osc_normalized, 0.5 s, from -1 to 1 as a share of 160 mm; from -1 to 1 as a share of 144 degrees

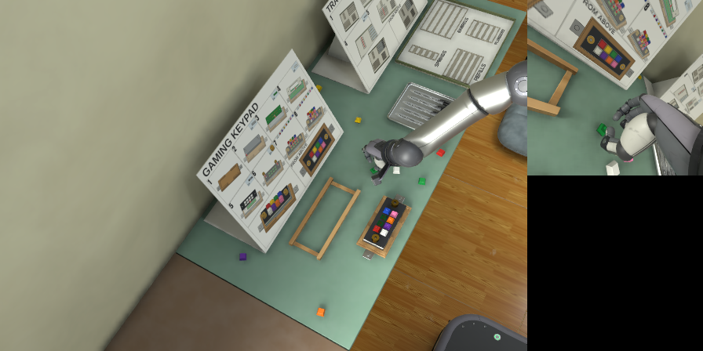R 564 -182 26, 0 0 -100, 88 -47 0, 6, tips 14 26 90, 15 53 91, 5 36 62, -8 34 55. Base. Camera 273 583 1312, 35 -40 -85, -84 -53 -10

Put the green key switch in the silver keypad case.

[-0.005, -0.004, -0.074, 0.000, 0.000, -0.003, 0.87, 0.000, 0.000, 0.000, 0.000, 0.000, 0.000, 0.000, 0.000, 0.000, 0.000, 0.000, 0.000, 0.000, 0.000, 0.000]
